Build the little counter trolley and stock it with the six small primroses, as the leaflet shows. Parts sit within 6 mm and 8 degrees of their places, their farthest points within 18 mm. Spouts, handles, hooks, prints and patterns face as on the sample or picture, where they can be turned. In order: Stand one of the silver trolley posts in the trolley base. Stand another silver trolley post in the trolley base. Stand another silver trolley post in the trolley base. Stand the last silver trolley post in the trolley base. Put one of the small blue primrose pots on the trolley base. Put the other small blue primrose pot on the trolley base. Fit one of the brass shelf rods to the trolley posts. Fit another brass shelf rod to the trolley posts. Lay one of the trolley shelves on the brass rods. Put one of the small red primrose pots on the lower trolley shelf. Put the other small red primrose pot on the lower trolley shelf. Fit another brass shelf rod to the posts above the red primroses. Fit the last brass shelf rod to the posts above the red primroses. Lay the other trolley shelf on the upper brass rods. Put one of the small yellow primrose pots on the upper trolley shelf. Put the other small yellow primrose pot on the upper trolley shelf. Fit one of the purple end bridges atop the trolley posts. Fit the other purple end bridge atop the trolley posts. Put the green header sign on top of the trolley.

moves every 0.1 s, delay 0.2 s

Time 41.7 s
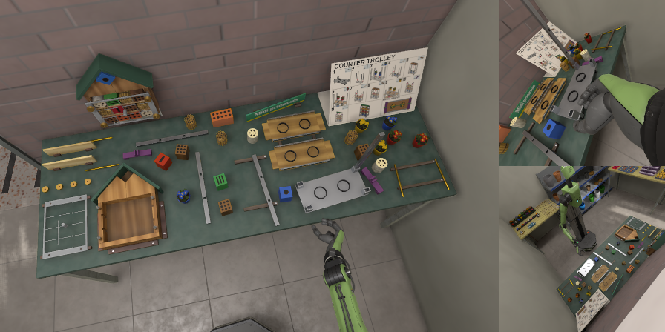C567 R565808321446548569584528547034t513523624i521571625m505573626r490536560e573750209

R498501503 B532501539
R497502504 B542502552
R496502504 B551503562
B559504568
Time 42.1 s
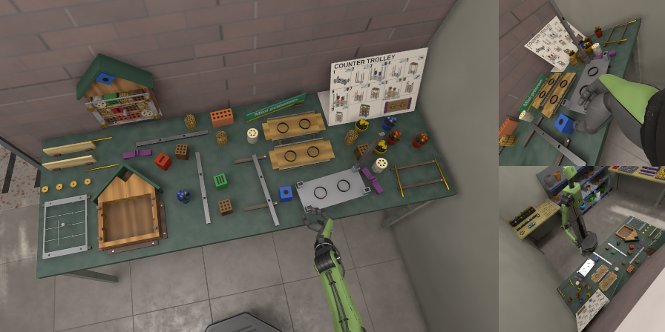C567 R547808339439548563579528554034t513523624i521571625m505573626r490536560e565750228

B564504573
B565504574
R498500500 B564505573
B561504569
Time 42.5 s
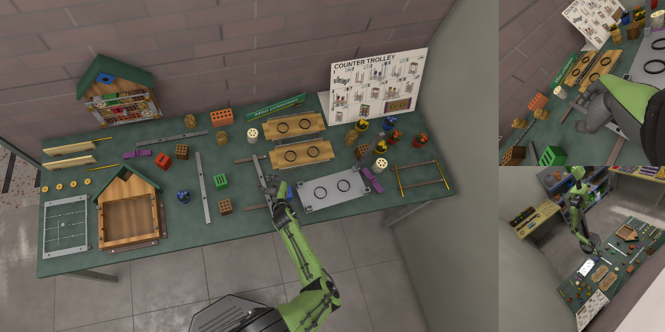C567 R507808368429548551568528567034t513523624i521571625m505573626r490536560e548751257

B555504561
B546503551
R502498498 B535502540
B524501524
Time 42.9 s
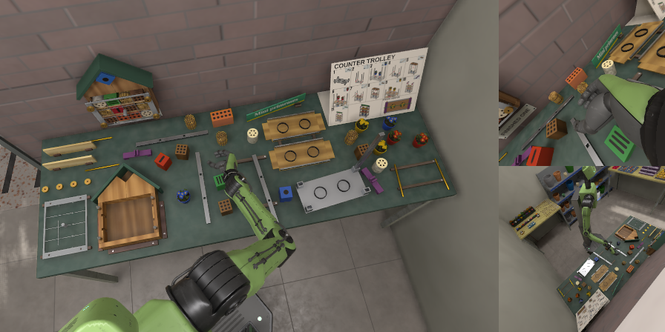C567 R458809391420549536553528580034t513523624i521571625m505573626r490536560e520751291

R504498498 B511501511
R504498498
R504498498
hold
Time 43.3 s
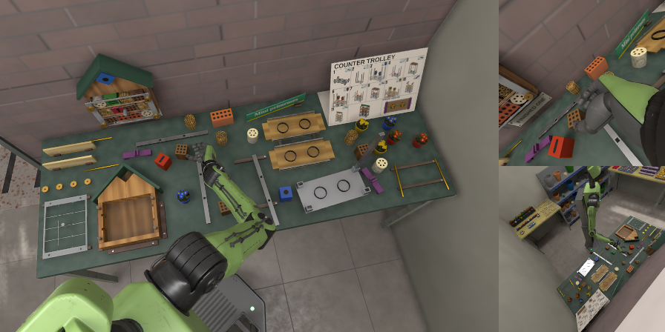C567 R442809396418549531548528583034t513523624i521571625m505573626r490536560e507750304

hold
hold
R503501500499501499500t502501500i502501500m502499499r500504506 B500500500
R508502498498502497500t503509498i502497499m502495498r500504504
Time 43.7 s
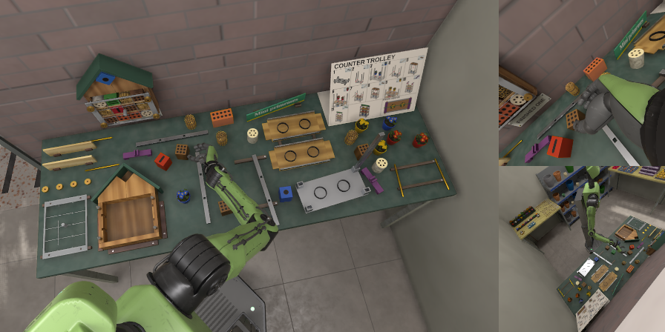C567 R443808396418548531548528583034t513523624i521571625m505573626r490536560e507750303

R515504496497503494500t502501500i502498500m501497500r500503504
R521506495495504491500t501509498i500496499m500496499r500501500
R526508493494506488500t500497501i500500501m500500501r500500501
R530509492493507487500t500506499i500498500m500497499r500500499
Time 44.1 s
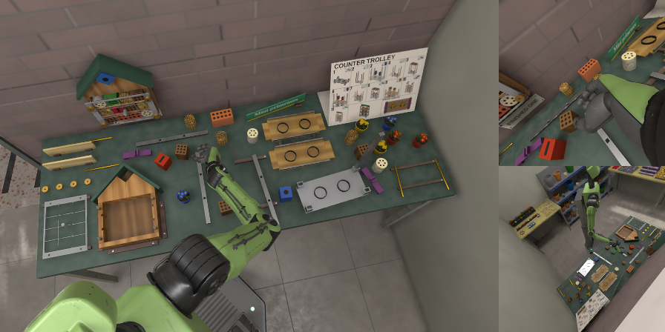C567 R448810395423554532553528580027t515527623i524569625m506569625r490540565e509750303

R533509491493508486500t500495502i500501501m500501501r500500501
R533509490493508486500t500496501
R533509489493508486500
R533508489493508486500
